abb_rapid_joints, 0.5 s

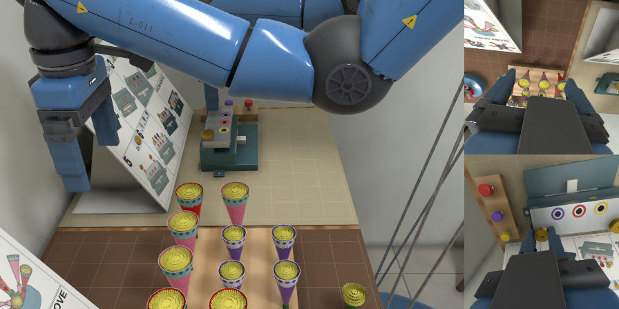R joints 11 17 74 0 -91 162, 531 -301 877, 0 0 -100, -13 99 0, 26. L joints -3 29 84 0 -113 3, 596 187 1039, 0 0 -100, 0 -100 0, 94. Torso joints 805. Base. Camera 343 629 1343, 13 -83 -55, -99 -12 -5
T_ROB_R: MoveAbsJ [10.8,17.0,73.8,0.1,-90.8,161.7], vmax, fine, tool0;
T_ROB_R: g_MoveTo 26.2;
T_ROB_L: MoveAbsJ [-3.2,29.3,84.0,0.0,-113.3,3.2], vmax, fine, tool0;
T_ROB_L: g_MoveTo 94.0;
Set_torso [805.5];
Set_base [0.0,0.0,0.0];

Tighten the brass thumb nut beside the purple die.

T_ROB_R: MoveAbsJ [10.8,17.0,73.8,0.1,-90.8,162.0], vmax, fine, tool0;
T_ROB_R: g_MoveTo 41.2;
